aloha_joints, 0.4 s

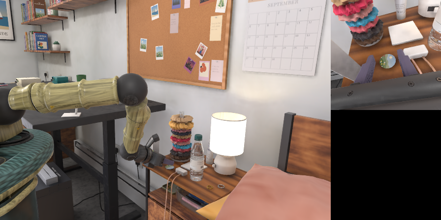R joints 90 77 34 116 -13 -59 -39, 385 -486 199, 62 -64 -45, -72 -70 0, 48. Torso joints 617. Camera -641 -524 672, 97 5 -23, 5 -100 2
[1.566, 1.340, 0.585, 2.018, -0.226, -1.024, -0.678, 0.44, 0.617]

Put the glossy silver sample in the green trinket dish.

[1.545, 1.420, 0.587, 1.911, -0.244, -0.991, -0.687, 0.44, 0.620]
